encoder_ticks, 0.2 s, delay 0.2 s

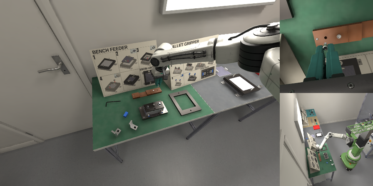R joints 41 90 -118 79 96 -63 40, 931 -129 72, 0 0 -100, 7 100 0, 8. Torso joints 518. Base. Head -22 50. Camera 514 167 574, 59 -23 -77, -37 -93 0
2515,3075,706,2944,3139,1335,2504,8,518,0,0,2048,1802,2622

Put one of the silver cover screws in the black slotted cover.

2562,3150,724,3131,3130,1327,2431,0,517,0,0,2048,1801,2621
